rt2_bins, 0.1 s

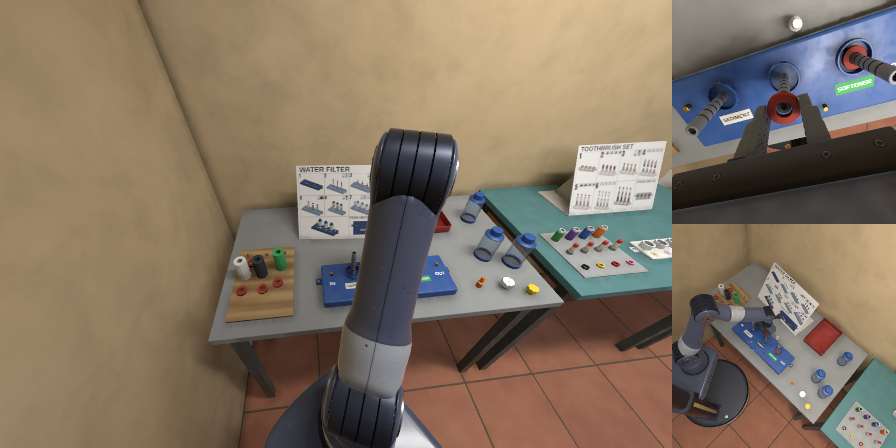R 315 -371 147, 0 1 -100, -54 -84 -1, 34. Base. Camera 6 100 731, 58 -46 -67, -63 -78 0

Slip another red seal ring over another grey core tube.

0 128 128 118 128 128 128 252 128 128 128
